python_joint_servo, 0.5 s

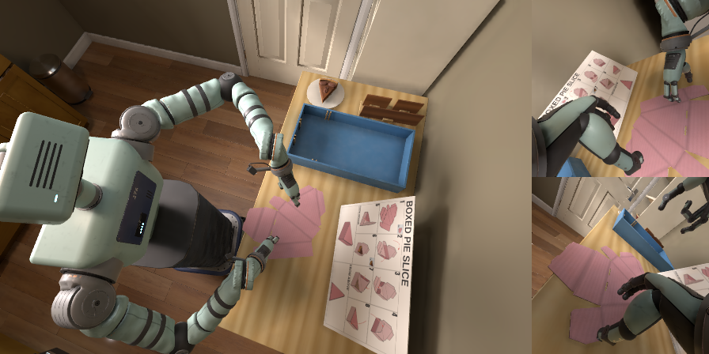R joints 34 28 -33 111 72 -91 25, 441 -52 43, 0 1 -100, 56 83 1, 60, tips 13 3 105, 18 75 105, 4 76 105. L joints 66 57 -49 108 95 -74 37, 506 110 185, 1 -4 -100, -69 73 -4, 42, tips 13 -2 102, 13 -76 102, 5 -37 62. Torso joints 287. Base. Camera 505 -107 971, -10 33 -94, 99 11 -6
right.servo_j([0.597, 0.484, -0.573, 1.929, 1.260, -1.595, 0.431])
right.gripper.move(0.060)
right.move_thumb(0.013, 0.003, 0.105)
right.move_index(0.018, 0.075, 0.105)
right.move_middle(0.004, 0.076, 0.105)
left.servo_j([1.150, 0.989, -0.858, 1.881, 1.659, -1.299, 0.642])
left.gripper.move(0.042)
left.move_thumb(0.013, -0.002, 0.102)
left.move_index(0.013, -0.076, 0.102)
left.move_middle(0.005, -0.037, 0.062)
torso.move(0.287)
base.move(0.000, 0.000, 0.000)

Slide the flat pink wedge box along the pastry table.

right.servo_j([0.592, 0.482, -0.575, 1.924, 1.251, -1.587, 0.423])
right.gripper.move(0.056)
right.move_thumb(0.013, 0.005, 0.105)
right.move_index(0.018, 0.074, 0.105)
right.move_middle(0.004, 0.074, 0.105)
left.servo_j([1.138, 0.977, -0.856, 1.864, 1.660, -1.283, 0.593])
left.gripper.move(0.044)
left.move_thumb(0.013, -0.001, 0.100)
left.move_index(0.013, -0.077, 0.100)
